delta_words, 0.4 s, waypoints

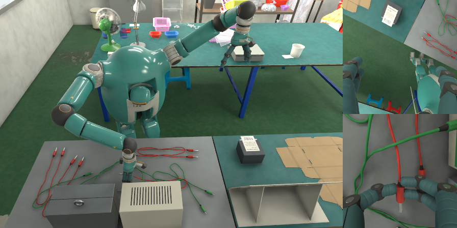R -187 1002 679, -8 100 1, -16 -1 -99, 5, tips 0 -12 128, 12 8 130, -12 12 130. L 315 531 1008, 0 100 0, -89 0 -45, 126, tips 0 75 145, 12 -74 147, -12 -74 147. Base. Camera 1052, 1 65 76, 100 -2 0

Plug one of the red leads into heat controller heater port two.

R right 24 up 41 near 2 ccw 16 close 5t500523482i500479486m500478486 L right 0 B500500500
